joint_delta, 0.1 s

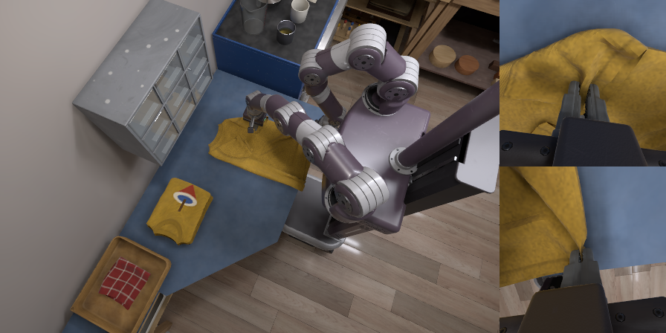R joints -10 55 68 95 2 -49 6, 205 -170 787, 18 1 -98, 4 -100 0, 3. L joints -35 96 7 33 0 43 -53, 482 -105 777, 0 0 -100, -100 -3 0, 11. Torso joints 843. Base. Camera 250 462 1957, 13 -30 -94, -91 -41 0

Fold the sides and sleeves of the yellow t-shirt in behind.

R500500500500500500500502 L500502500499500500500499 B500500500
